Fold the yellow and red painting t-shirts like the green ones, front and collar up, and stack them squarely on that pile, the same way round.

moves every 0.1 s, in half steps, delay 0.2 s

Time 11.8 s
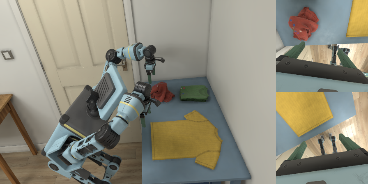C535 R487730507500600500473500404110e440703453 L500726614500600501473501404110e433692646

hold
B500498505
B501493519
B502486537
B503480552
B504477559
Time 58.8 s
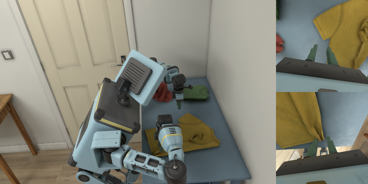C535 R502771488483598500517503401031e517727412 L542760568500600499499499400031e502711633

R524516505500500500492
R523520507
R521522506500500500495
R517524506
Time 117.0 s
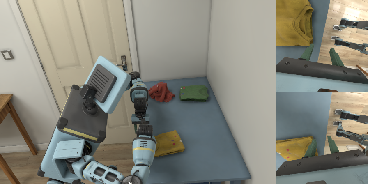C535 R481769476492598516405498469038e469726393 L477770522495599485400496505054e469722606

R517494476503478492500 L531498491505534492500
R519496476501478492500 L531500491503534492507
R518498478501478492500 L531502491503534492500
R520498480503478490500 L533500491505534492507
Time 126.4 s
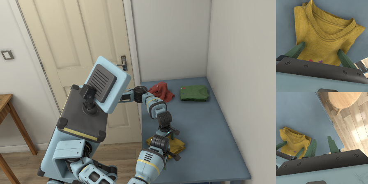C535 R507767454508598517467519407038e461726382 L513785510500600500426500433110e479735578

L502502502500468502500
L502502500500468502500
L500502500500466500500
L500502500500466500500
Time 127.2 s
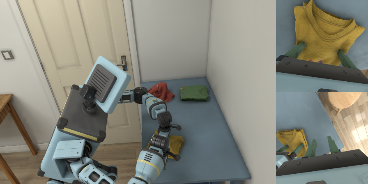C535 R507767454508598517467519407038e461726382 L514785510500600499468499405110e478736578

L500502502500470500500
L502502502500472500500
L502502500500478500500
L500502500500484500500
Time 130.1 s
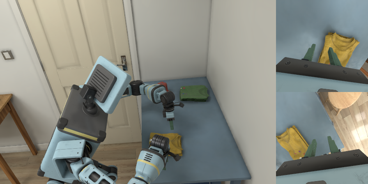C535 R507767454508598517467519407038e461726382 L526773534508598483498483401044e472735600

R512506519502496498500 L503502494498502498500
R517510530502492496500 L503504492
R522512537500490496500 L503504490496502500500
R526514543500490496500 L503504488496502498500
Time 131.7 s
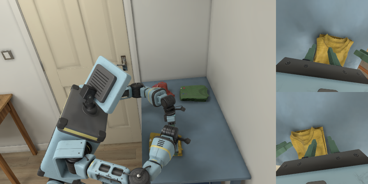C535 R525777486515596525496526403038e476732407 L529777526512596474491475404041e472738598

hold
hold
hold
R500510500 L500512498
R500522502 L500522498
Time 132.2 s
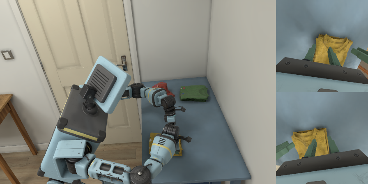C535 R527777489515596525498526403038e477732410 L529777526512596474491475404041e472739597

R500528502498502500500 L498526498502502500500
R500528502 L498524498
R500526502498500500500 L498526496
R500524502496500500500 L500524496502500500500
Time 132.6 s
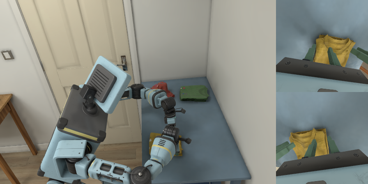C535 R527781489515596524498525403038e477734411 L529781525512596474491475404041e472740597

R500516502 L500514498
hold
hold
hold
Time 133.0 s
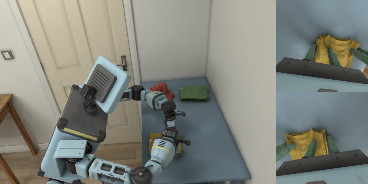C535 R527786489515596523498523403038e478736412 L529785525512596475490477403041e472743596

R500500500 L500502500
R500502500 L502504500
R500504500 L502506498
R500504500 L500506498
R502504502 L500506498
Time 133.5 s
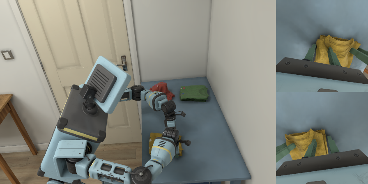C535 R527786489515596523498523403038e477736412 L529786525512596476490477403041e472743596

R502504504 L500508496
R502502504500500500492 L499508494500500500490
L499506492498500500490
R502500502500500500489 L499504492498500500492
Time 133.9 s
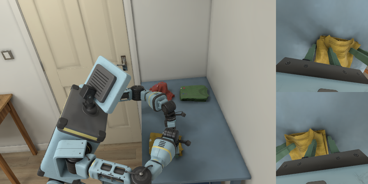C535 R527787490515596523498523403038e478736412 L529786525512596476490477403041e472743595

R502502504 L501504494
R500502504500500500490 L501504494500500500493
R500504504500500500490 L501504494
R502504504500500500495 L500504496500500500493
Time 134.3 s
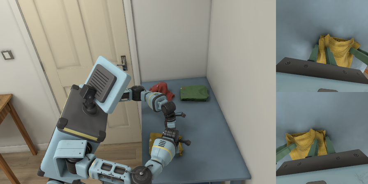C535 R527787491515596523498523403018e478736413 L529787523512596476490477403018e473743595

R502506504 L500506496
R502506504500500500496 L500506496500500500495
R502506504 L500506496
R502506504
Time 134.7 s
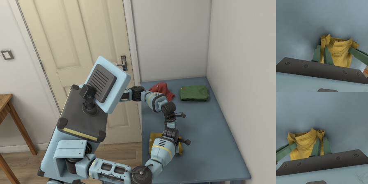C535 R527787492516596523498524403007e478737414 L529786522513596475490476403008e473743594

L500508498
hold
hold
hold
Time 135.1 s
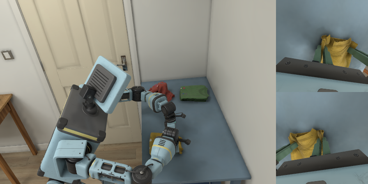C535 R527787492516596523498524403006e478737414 L529786522513596475490476403008e473743594

hold
hold
hold
hold
hold
R500508500
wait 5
R502506500
hold
hold
hold
R500508500
hold
hold
hold
R500506500
hold
hold
R502508500
hold
R500506500
hold
hold
L500508500
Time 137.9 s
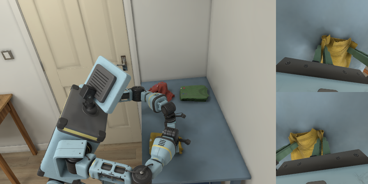C535 R527787492516596523498524403006e478737414 L529786522513596475490476403008e473743594

R502508500
hold
hold
R500506500
hold
hold
R500508500
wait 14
R500500500498500498500 L500502500500500498500
R500492500498500496500 L498494500500500496500
R498484500499500492500 L498484502499500492500
R498476502499500488500 L496474502499498488500
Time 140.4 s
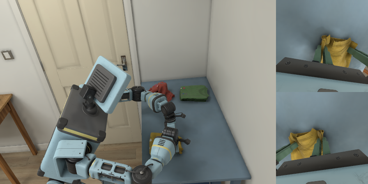C535 R527786492517596523498523403006e478736414 L529786522514596475490477403008e473743594

R496470502500498486500 L494468499500498486500
R494466499500498486500 L494468499500500486500
R494466499500500486500 L492468501498500486500
R492468501500500484500 L490468501498500484500
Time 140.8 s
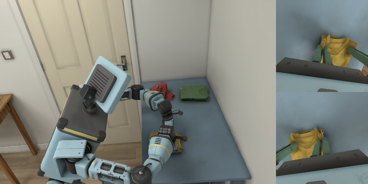C535 R526781492525594522501523403006e478734412 L528780522523594475489477403008e472742597

R490468501498500484500 L490468501500500484500
R488470501498500484500 L488468501500500484500
R486472500500500484500 L486472502500500486500
R486474500500500486500 L486474500500500486500
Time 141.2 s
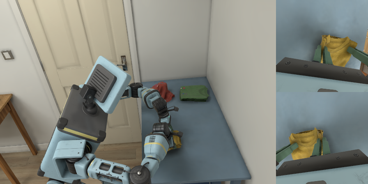C535 R524773492537590522503522402006e477730409 L526773522534590474486478404008e470740601

R490478501499500490500 L490480501499500490500
R492486501499500492500 L492486501499500494500
hold
L500498500500500498500
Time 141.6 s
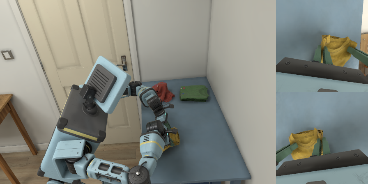C535 R521768493545587521505521402006e476728407 L523768522542587474484478404008e469739604

hold
R500500500
hold
hold
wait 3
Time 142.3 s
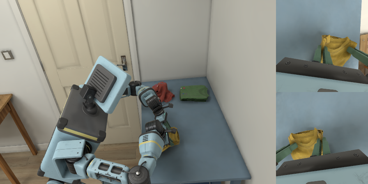C535 R521768493546586521506521402006e476727407 L523768522544586474484479404008e469739605

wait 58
R500496500 L500496500
R500486500e498492500 L500486500e498500496
R500472500e496482502 L500472500e497498492
R500462500e496472502 L500462498500500498500e495490491
R500456500e496466502 L500456500e495482489
R500446500500500498500e494458501 L500446500e495476489
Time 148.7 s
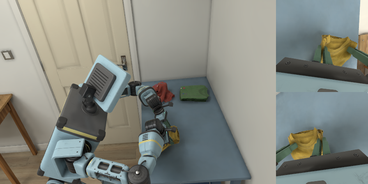C535 R521764493546586521506521402006e476725407 L523764522544586473484479404008e468738604

R500446500e494454501 L500444500e495470489
R500452500e494456501 L500452500e495468491
R500458500e494458501 L500458500e493470493
R500458500e492458501 L500458500500500498500e492468495
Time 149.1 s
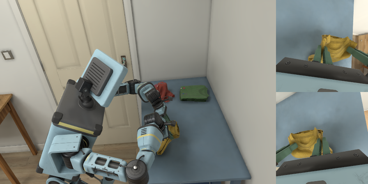C535 R521753493547586521506521402006e475716407 L522752522544586474483479404008e467733602

R500454500e492456501 L500454500e492464495
R500458500e492456501 L500458500e493464493
R500462500500500498500e490458501 L500462500e491464493
R500460500e490456503 L500460500e488462495
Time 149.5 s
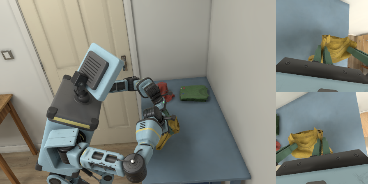C535 R521741493547586521506521402006e473704408 L522741522545585474483479404008e465723600

R498454500e488452503 L500456500e489460493
R498456500e487452505 L500456500e487460493
R500460502e485452504 L500458500500500498500e485460492
R500458500e483452504 L500458500e483460492
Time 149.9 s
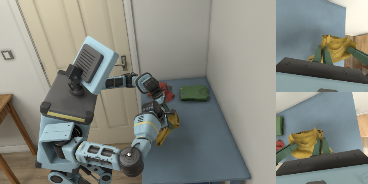C535 R521732492548585521506521402006e470694409 L523732522545585474483479404008e463714598

R498460500e481452504 L500460500e481462490
R498464500e479454506 L498464500e479462488
R500466500e477454508 L498466500e477464486
R500472500e475458509 L500474500500500502500e474466483
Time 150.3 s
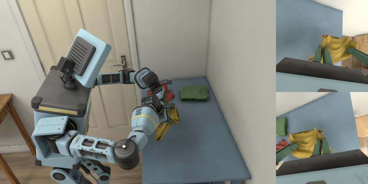C535 R521723493548585521506521402006e466683410 L523722522546585474483479404008e459706596

R500486498500500502500e470466513 L500488498e470472483
R500502500500500504500e481484510 L500500500500500502500e478492484
R500510500 L500510500500500504500e491508489
R500514500 L500514500
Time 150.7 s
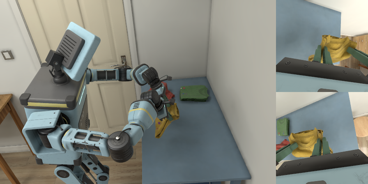C535 R521718493548585521506521402006e461676412 L522717522545585474483479404008e454700593

hold
hold
hold
hold
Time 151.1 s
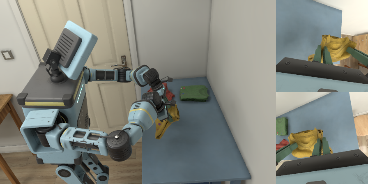C535 R521720493546586521506521402006e461677413 L523719522543586473484478404008e453702591

hold
hold
hold
hold
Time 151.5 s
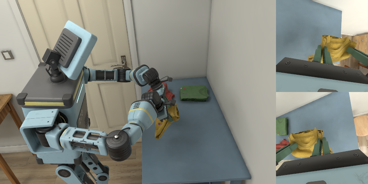C535 R521720493546586521506521402006e461677413 L523719522543586473484479404008e453701591

hold
hold
hold
hold
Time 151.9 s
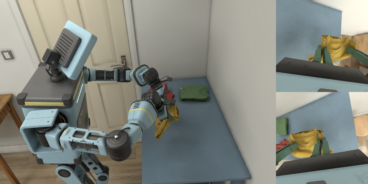C535 R521720493547586521506521402006e461676413 L522719522544586473484479404008e453701592

hold
hold
hold
R501498510 L503498512500502498500
